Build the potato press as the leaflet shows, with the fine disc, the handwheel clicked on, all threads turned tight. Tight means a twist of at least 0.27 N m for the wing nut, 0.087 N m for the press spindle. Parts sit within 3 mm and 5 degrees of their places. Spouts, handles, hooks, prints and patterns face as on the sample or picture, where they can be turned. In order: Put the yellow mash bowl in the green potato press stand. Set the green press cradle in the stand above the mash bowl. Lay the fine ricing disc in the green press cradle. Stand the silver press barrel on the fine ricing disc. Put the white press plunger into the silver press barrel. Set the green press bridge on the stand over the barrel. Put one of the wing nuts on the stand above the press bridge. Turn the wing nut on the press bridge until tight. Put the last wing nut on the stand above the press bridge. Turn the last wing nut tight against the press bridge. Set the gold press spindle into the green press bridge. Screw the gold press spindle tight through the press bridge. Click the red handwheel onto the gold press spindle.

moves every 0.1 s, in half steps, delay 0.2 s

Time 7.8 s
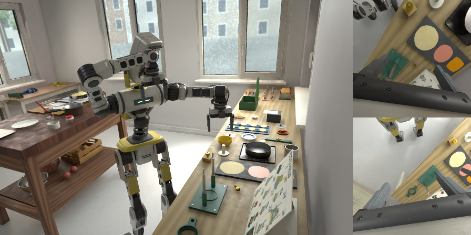C520 R472584537500600500584500554110e406543506 L554635551500600500600500507110e562600618

B536502555
B529501544
B519501530
L497498499 B509500514
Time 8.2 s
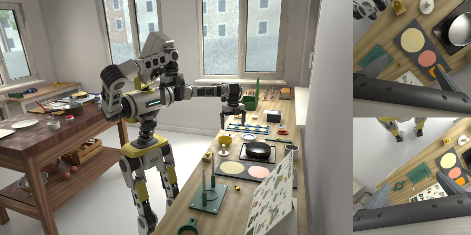C520 R494585530500600500573500569110e435543487 L572635560500600500597500526110e567600628

R496498501 L497498499
hold
hold
L502502499
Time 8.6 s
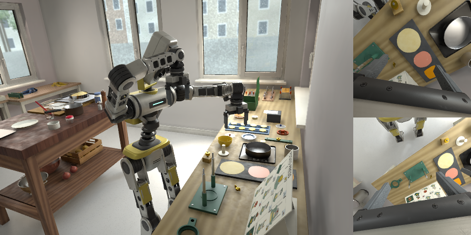C520 R498584530500600500570500571110e445543483 L575635562500600500596500529110e568601631

hold
hold
L500512528
L500524558
